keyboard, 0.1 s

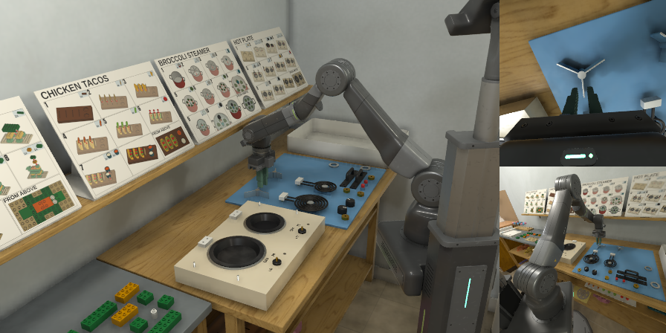R 22 759 1616, 0 100 0, 63 0 78, 17. Base. Camera 830, -1 39 92, 100 3 0

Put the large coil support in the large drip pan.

> f4
